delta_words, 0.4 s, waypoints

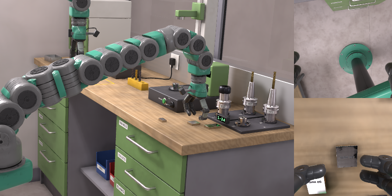R 224 530 1870, 2 100 5, -49 -3 87, 45, tips 0 -32 129, 12 31 131, -12 30 130. L -257 346 1941, 0 100 0, 30 0 -95, 126, tips 0 75 145, 12 -74 147, -12 -74 147. Camera 1460, 1 24 97, 100 -5 0

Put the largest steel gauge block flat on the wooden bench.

R right 55 down 8 near 27 tipaway 5 tipright 4 close 1t500500500i500500500m500500500 L right 0
